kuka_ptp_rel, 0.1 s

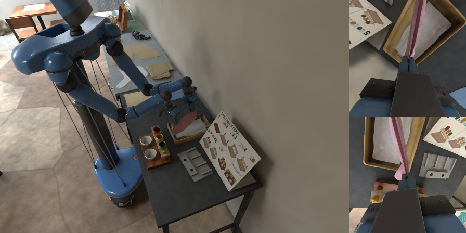R joints -35 32 84 -9 -102 -39, 570 90 1004, 27 1 -96, 91 -33 25, 5. L joints 6 28 90 7 -105 -114, 628 252 1004, 23 -9 -97, -91 33 -25, 7. Torso joints 742. Base. Camera 1004 -843 2015, -31 66 -68, 92 40 -3

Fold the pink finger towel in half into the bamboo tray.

R: PTP_REL {A1 -0.19, A2 0.62, A3 -1.13, A4 -0.49, A5 0.49, A6 2.10}
R: GRIP(0.0)
L: PTP_REL {A1 -0.05, A2 1.44, A3 -2.51, A4 0.41, A5 0.78, A6 -1.91}
L: GRIP(5.2)
